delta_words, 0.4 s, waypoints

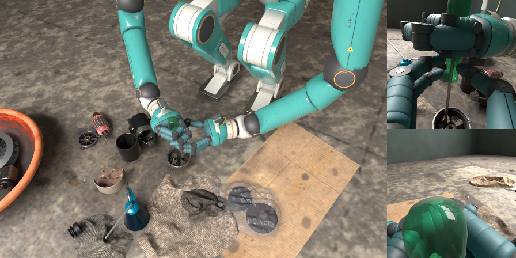R -48 643 452, 49 4 -87, -87 0 -49, 0, tips 0 19 108, 12 -32 58, -12 -31 58. L -74 686 523, -98 -5 -21, -21 -9 97, 15, tips 0 15 143, 12 -16 145, -12 -17 145. Camera 846, -3 78 63, 100 4 0

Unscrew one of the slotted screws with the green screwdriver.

R right 0t500508492i500498495m500500499 L right 0 close 15t500475487i500522491m500522491
